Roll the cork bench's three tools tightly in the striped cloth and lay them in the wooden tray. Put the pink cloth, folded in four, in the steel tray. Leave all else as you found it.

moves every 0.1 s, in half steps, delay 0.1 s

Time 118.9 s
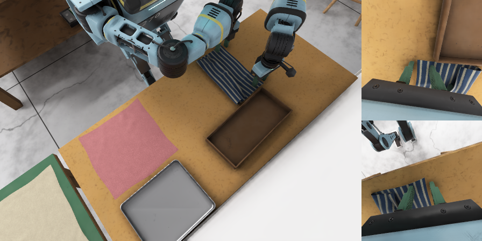C567 R540700424498600499582502557039e490646366 L576699376498600499418497443040e591629450

hold
R497506498500500500491 L498508499500500500490
R492506497500500500481 L495508496500500500480
R492506494 L492508494
R494506495500500500490 L494508495503500500490
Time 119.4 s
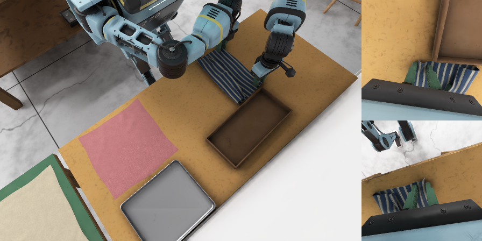C567 R539699424498600499582502557020e490646366 L575699375497600498418497443020e591629450

R492506494 L494508495503500500490
R492506494500500500494 L494508495501500498493
R490506493499500502495 L492508497
R492506494 L491508496
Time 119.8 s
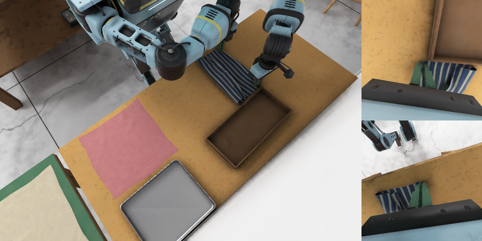C567 R538699423499600499582502557004e489646364 L574699374498600498418497443007e590629449

R490506493 L490508493
R490504493 L490506493
R488492489500500500500 L488494493
R487478488501500498500 L488478493503500500500
